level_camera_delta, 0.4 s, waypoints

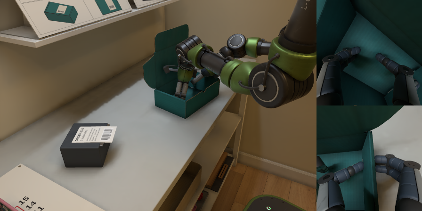R 145 484 990, -48 79 38, 66 5 75, 19, tips 0 -18 128, 12 18 130, -12 19 129. L 68 487 873, -17 98 1, 18 3 98, 41, tips 0 23 142, 12 -28 145, -12 -42 147. Base. Camera 1289, -2 51 86, 100 4 0

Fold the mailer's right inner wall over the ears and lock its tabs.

R499501500500500500485t500505497i500491497m500497499 L500506497500500500533t500522503i500484502m500496499 B500500500
